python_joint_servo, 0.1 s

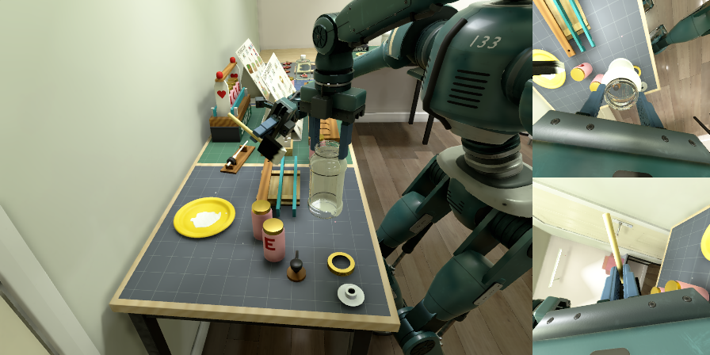R joints 39 57 -58 115 -31 -3 152, 515 -103 1001, 67 74 -1, 37 -35 -86, 9. L joints 132 17 -122 108 -54 66 110, 390 49 1026, 0 0 -100, -64 77 0, 54. Torso joints 379. Base. Camera 586 569 1316, -11 -83 -54, -99 16 -5
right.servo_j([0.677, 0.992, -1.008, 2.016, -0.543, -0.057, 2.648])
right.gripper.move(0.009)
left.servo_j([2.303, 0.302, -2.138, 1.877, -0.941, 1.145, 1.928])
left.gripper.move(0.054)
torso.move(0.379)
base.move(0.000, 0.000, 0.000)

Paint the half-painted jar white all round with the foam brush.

right.servo_j([0.476, 0.937, -0.878, 2.101, -0.557, -0.183, 2.660])
right.gripper.move(0.000)
left.servo_j([2.304, 0.303, -2.137, 1.878, -0.940, 1.147, 1.928])
left.gripper.move(0.044)
